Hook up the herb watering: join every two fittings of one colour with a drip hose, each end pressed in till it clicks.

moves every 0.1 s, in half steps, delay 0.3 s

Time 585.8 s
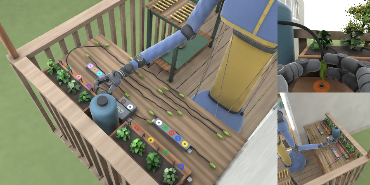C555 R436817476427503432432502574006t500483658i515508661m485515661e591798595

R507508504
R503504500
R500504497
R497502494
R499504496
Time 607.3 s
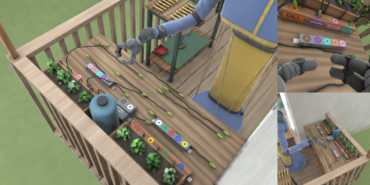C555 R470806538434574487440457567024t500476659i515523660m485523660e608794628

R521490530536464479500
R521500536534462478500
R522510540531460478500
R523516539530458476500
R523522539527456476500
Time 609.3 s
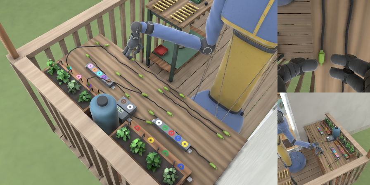C555 R489832567488599501426492433024t500476659i515523660m485523660e619802564

R504526499502498490500
R504536499502496487500
R504538499502496487500
R504530499500498492500
R503520500500500497500
R503514500
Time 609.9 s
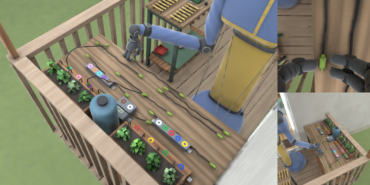C555 R490839567496600502427498431024t500476659i515523660m485523660e617802564

R503512500
R503510500
R501506501
hold
hold
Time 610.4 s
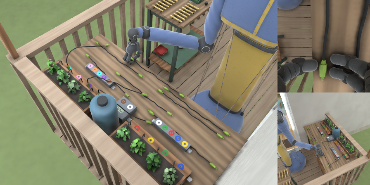C555 R490845567498600502427500431024t500476659i515522660m485523660e616802567

Rt500504500i500496501m500495500
hold
Ri500496501m500495500
Rt500503500i500496501m500495500
Ri500496501m500495500
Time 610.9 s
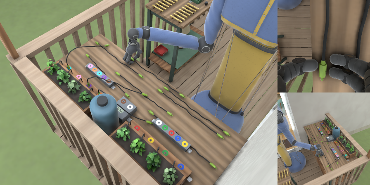C555 R490845567498600502427500431018t500479658i515519659m485519660e616802567

Rt500503501i500496501m500495500
Rt500498501i500496501m500501500
Ri500496501
Ri500496500
Ri500496501
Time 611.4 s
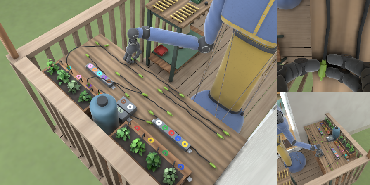C555 R490845567498600502427500431011t500481658i515514660m485515660e616802567

Ri500496501
Ri500496501
Rt500499500i500496500
Rt500501500i500500501
Rt500510496i500494497m500493497
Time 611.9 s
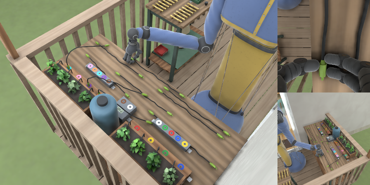C555 R489845567498600502427500431011t500480658i515510660m485517660e616802567

Rt500518490i500488492m500486492
Rt500524485i500482489m500481489
hold
R506494500t500521487
R507486499m500481490
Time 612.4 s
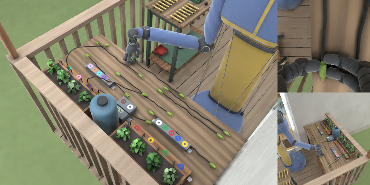C555 R490845567498600502427500431007t500483657i515509659m485515659e616802567

R506466497t500521486i500481489
R503440497501504504500t500520487i500482489m500482490
R499418499500512514500t500518490i500484492m500484492
R494406500497522528500t500516491i500486493m500486493e521504507
R484412501494532537500t500518489i500484491m500484492
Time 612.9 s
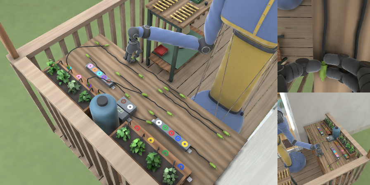C555 R490839567497600502427499432006t500484657i515509659m485515659e616802565

R472432502491538537500t500521487i500482489m500482490
R459452504488542537500t500523485i500480487m500480488
R449466505484542535500
R445474506481540535500
R443476502477540534500i500480488
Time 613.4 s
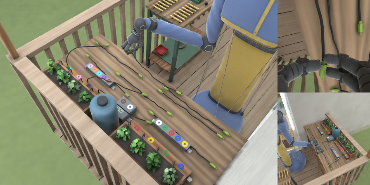C555 R484820567471596502415475454006t500484658i515509660m485515660e621803572

R445478498474538534500
R445480492471536534500e474466648
R446484488468534533500e470462630
R449486479464532532500e473470587
R452488471463532531500e484484541
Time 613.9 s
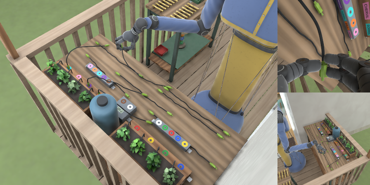C555 R466814567443582502418443499005t500484658i515509660m485515660e616798620

R455490465460530531500
R458490460457528530500
R460490458456524529500e531528425
R460492458454522528500e531526420
R460494458452520528500e529524418
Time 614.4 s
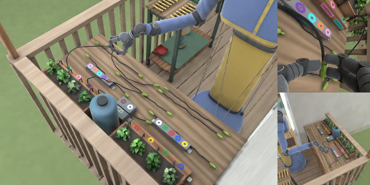C555 R454811560425566496438431538005t500484658i515509660m485515660e611794630

R461494460449516525500
R461496460447512523500
R460500461447508520500
R457502461447504520500
R454504461446500519500
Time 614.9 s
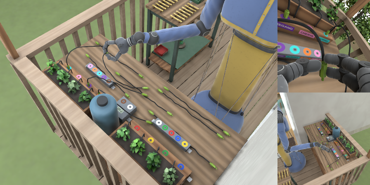C555 R442810549411544487463446575005t500484658i515509660m485515660e618801609

R450506460446494519500
R443510455449486519500
R429514449453478518500
R416516442462472512500e387482501
R408516436477468505500e361470512
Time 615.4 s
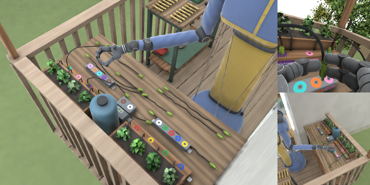C555 R427811536406516470468487594005t500484658i515509660m485515660e614802593

R409514438492470500500e356460512
R416510442499472499500e361456506
R436508454501478499500e385460503
R457502470501486499500
R479500484501492499500
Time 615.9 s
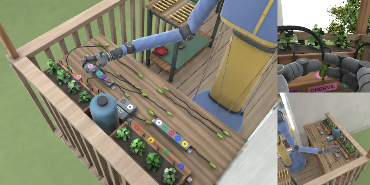C555 R403816518416503446446502584005t500484658i515509660m485515660e582795594

Rt500521486m500481489
Rt500519488i500482490m500482491
R503496500t500516490i500485491m500485492
hold
hold
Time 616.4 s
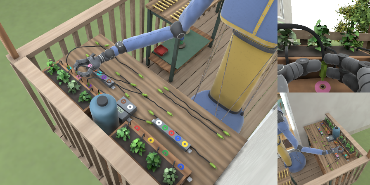C555 R397817514420503440440502580006t500484658i515509660m485515660e572791594

R504500501
R506506503
R507510504
R507510504499498501500
R503506503
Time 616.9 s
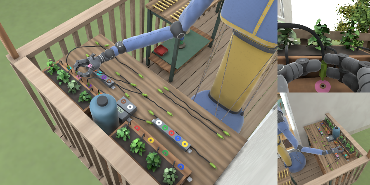C555 R397818514420504440440502580006t500484658i515509660m485515660e572791594

R499504499500500500500
R496502496
R499502496
R501500499
R504504501
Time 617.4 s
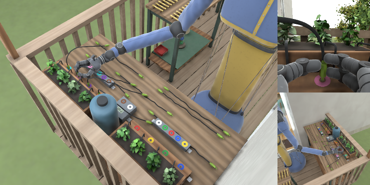C555 R397821514420503440440502580006t500484658i515509660m485515660e570791593

Rt500519489i500483490m500483491
Rt500521487i500481489m500481489
Rt500523485i500480487m500480488
hold
R503504500
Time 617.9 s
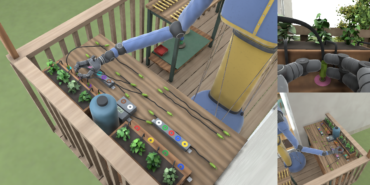C555 R397822514420503440440502580006t500484658i515509660m485515660e570790593

R503510500
R503516500
R504520501
R503520500
R503528500
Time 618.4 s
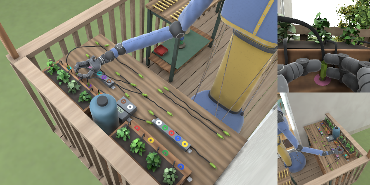C555 R397823514420503440440502580005t500484658i515509660m485515660e569790593

R503532500503500500500
R506532500504500501500
R504522499
R504512499
R504502499
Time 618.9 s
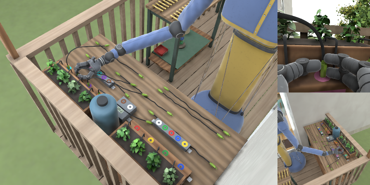C555 R397824514420503440440500580005t500484658i515509660m485514660e568790592

R503498500500500500500
R503494500
hold
R504494499
hold
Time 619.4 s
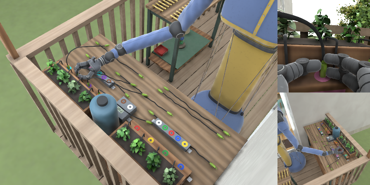C555 R397824514420504440440500580005t500484658i515509660m485514660e569790593

hold
Rt500520487i500482489m500482490
R503494500t500509494i500494495m500492495
Rt500497500i500508499m500504499
Rt500492502i500513500m500508500
Rt500491502i500513500m500508500
Rt500493501m500506500
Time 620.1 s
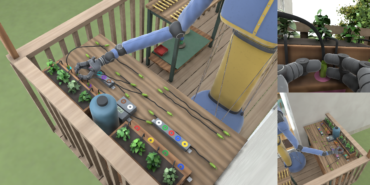C555 R397824514420503440440500580008t500483658i515511660m485516660e570790593

Rt500498500i500503500m500502500
hold
R508492503t500501500i500499500m500499500
R515490507
R531488520
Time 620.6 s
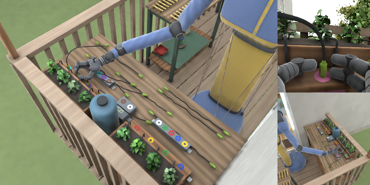C555 R397824514420503440440500580026t500475659i515524660m485523660e570790593

R553486538501504501500
R574482551501506499500
R587480558503508492500
R590478564504510485500e597522548
R592478564507510476500
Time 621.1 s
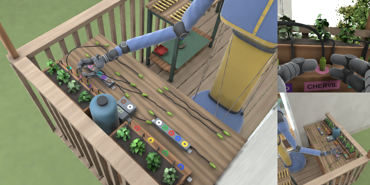C555 R405822520419504441441499581025t500476659i515523660m485523660e578793597

R591478565507510470500
R592478564506512466500
R594478557506514463500
R600478545506516460500
R603482517506518458500e554502506
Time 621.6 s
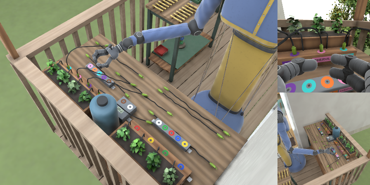C555 R431818540417528451451507587025t500476659i515523660m485522660e609799611

R602488476506520458500e539506477
R596492443508520459500e526512447
R590496426508520462500e517512434
R585496418506520463500e502508445
R583496416506520463500e478502477
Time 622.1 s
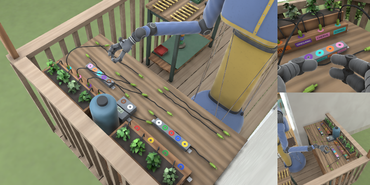C555 R458815541427559467470516594025t500476659i515523660m485522660e624801609

R585498418509518463500e440494519
R585498418509518463500
R577506422512518461500
R568516426518516455500
R548532440519514456500
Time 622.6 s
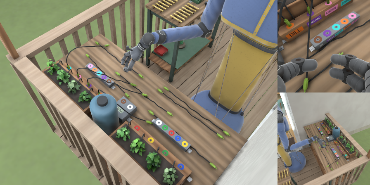C555 R479816523443580481491516598024t500476659i515523660m485522660e620801606

R522552456517510463500
R505556476512504475500
R499542490506502486500
R497520500
R500504503
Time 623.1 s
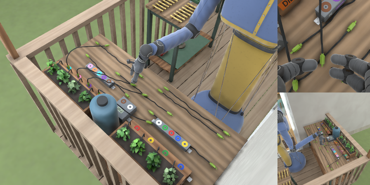C555 R491827508473596501507501600024t500476659i515523660m485522660e597799597

hold
hold
hold
hold
R499510499500498500500
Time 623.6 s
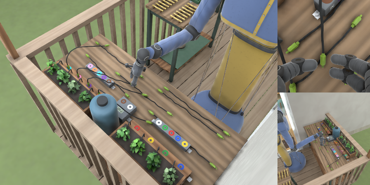C555 R491830508475597502507500600024t500476659i515523660m485522660e597799596

R497524500500496503500
R494532500501494504500
R494534500501494504500
R496528499
R497520500499498501500
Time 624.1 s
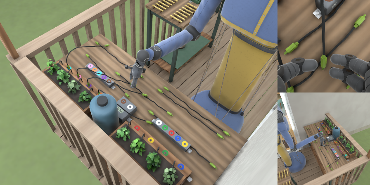C555 R490835508474597502505500600024t500476659i515523660m485522660e598799596

R497514500
R497512500
R497508500
R500504500
hold
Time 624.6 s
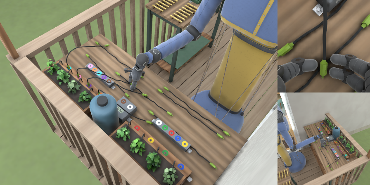C555 R488842508474596501503500600024t500476659i515523660m485522660e599800596

hold
R503498500t500504499i500496500m500496500
Rt500505499i500495500
Rt500504500i500495500m500496501
Rt500503500i500495500m500496501
Rt500503500i500495500m500496501
Rt500503500i500495500m500496500
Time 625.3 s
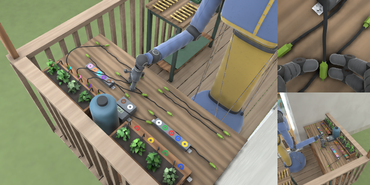C555 R488843508473596501503500600017t500479658i515519660m485519659e599800596

Rt500498500i500495500m500501500
Rt500498500i500495500
Ri500495500
Ri500495500m500501501
Ri500495500
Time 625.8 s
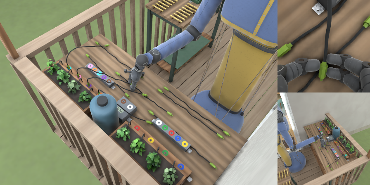C555 R488843508473596501503500600012t500480659i515512660m485516659e599800596

Ri500494500
Rt500506498i500497498m500498500
Rt500516492i500490493m500491496
Rt500523486i500484488m500484492
Rt500524484i500481487m500482490
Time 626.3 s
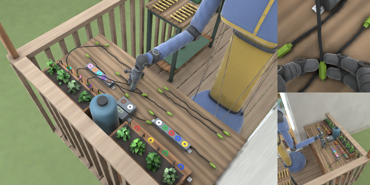C555 R488843508473596501503500600011t500479659i515507661m485517659e599800596

R503494500i500481488
R501488499t500523485
R501478499
R494456500499500504500m500482491
R484434504496498507500
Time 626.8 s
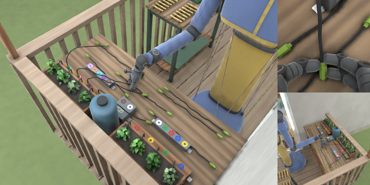C555 R488843508473596501503500600006t500483658i515507659m485515658e599800596

R472416514488494520500
R460408525480492534500
R447422549478488544500e569508539
R437444567481488549500e583508539
R430462580484488552500e577504551
